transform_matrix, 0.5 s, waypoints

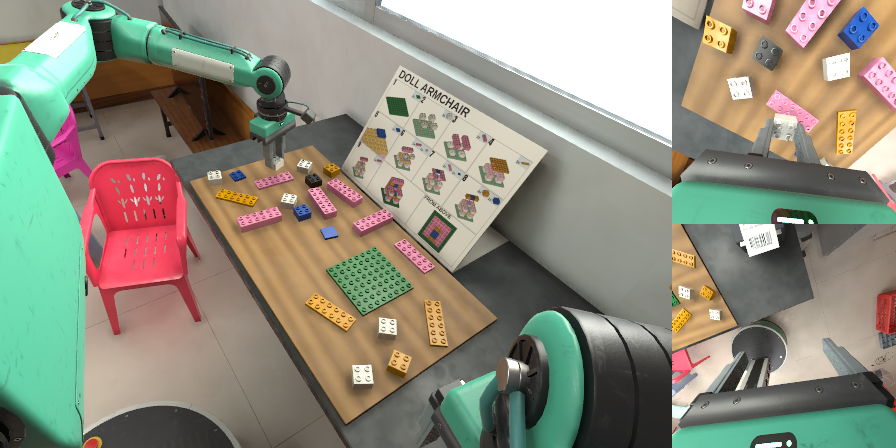R 442 -333 268, 0 0 -100, 0 -100 0, 110. L 515 455 68, 1 0 -100, -83 -55 -1, 31. Base. Camera 288 -346 642, 34 64 -69, 92 -39 8
right matrix: 1.000 0.000 -0.002 0.442 0.000 -1.000 -0.001 -0.333 -0.002 0.001 -1.000 0.268; gripper: 0.110
left matrix: 0.550 -0.835 0.009 0.515 -0.835 -0.550 0.002 0.455 0.003 -0.008 -1.000 0.068; gripper: 0.031
base: 0.000 0.000 0.000

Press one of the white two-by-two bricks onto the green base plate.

right matrix: 1.000 0.000 -0.001 0.443 0.000 -1.000 0.000 -0.334 -0.001 0.000 -1.000 0.268
left matrix: 0.908 -0.418 0.004 0.540 -0.418 -0.908 0.005 0.258 0.001 -0.006 -1.000 0.070; gripper: 0.000
